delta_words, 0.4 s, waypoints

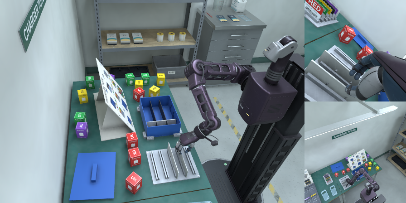R 203 904 702, -12 99 -3, -97 -12 -20, 18, tips 13 24 104, 20 55 105, 6 55 105, -8 34 55, -18 33 51. Base. Camera 998, 4 65 76, 100 -6 0

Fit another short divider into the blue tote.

R down 28 away 1 tipaway 0 close 1t500500500i500500500m500500500r500500500l500500500 B500500500
